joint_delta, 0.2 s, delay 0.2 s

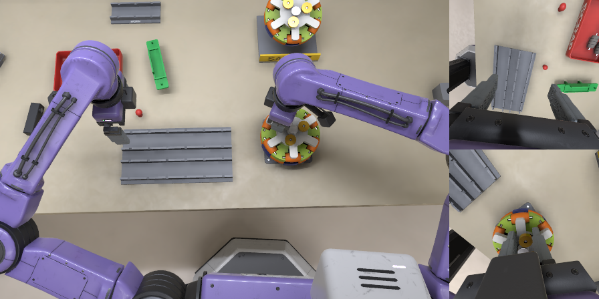R joints 115 14 76 88 -35 -100 31, 478 15 97, 0 0 -100, 93 -36 0, 32. L joints 115 74 90 107 -19 -144 6, 437 362 177, 0 0 -100, 100 8 0, 94. Torso joints 581. Base. Camera 142 132 963, 29 1 -96, 5 -100 0

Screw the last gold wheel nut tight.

R448513563508473442267500 L500500500500501499500500 B500500500
